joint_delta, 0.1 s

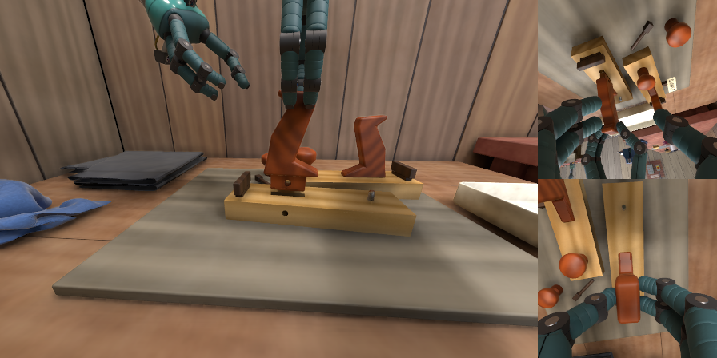R joints 116 54 -62 111 104 -100 -80, 431 -70 174, -1 1 -100, -97 26 2, 17, tips 0 -17 145, 12 17 146, -12 17 146. L joints 109 56 -61 85 -54 79 16, 518 24 200, -22 -60 -76, 82 -55 19, 52, tips 0 36 146, 12 -34 147, -12 -34 146. Torso joints 390. Base. Head -5 20. Camera 189 -9 155, 94 -9 -34, -10 -100 0

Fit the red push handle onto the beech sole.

R486499497502493508496485t500530484i500476489m500474488 L500500500500500500500501t500500500i500500500m500500500 B500500500
